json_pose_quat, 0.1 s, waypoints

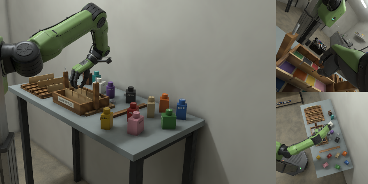R 433 -339 107, 6 21 -98, -53 83 14, 18, tips 15 30 124, 23 63 126, 6 63 125, -10 40 66. Base. Camera -1014 -367 557, 93 -18 -32, -18 -98 4
{"arm": {"position": [0.433, -0.339, 0.107], "rotation": [0.058, -0.274, 0.955, 0.092], "gripper": 0.018, "thumb": [0.015, 0.030, 0.124], "index": [0.023, 0.063, 0.126], "middle": [0.006, 0.063, 0.125], "ring": [-0.010, 0.040, 0.066]}, "base": [0.000, 0.000, 0.000]}

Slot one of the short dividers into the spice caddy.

{"arm": {"position": [0.439, -0.349, 0.132], "rotation": [0.054, -0.203, 0.974, 0.088], "thumb": [0.014, 0.030, 0.124], "index": [0.023, 0.064, 0.126], "ring": [-0.010, 0.041, 0.066]}, "base": [-0.001, 0.000, 0.000]}
